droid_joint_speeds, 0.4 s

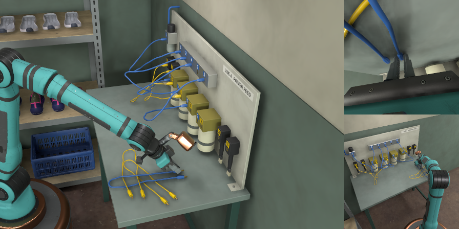R joints 34 7 110 34 31 -51, 717 -371 19, 62 -8 -78, 13 99 0, 11. Camera 278 -1407 983, 31 79 -53, 93 -35 2

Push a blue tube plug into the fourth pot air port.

[0.00, 0.00, 0.00, -0.03, 0.00, 0.02, 1.00]
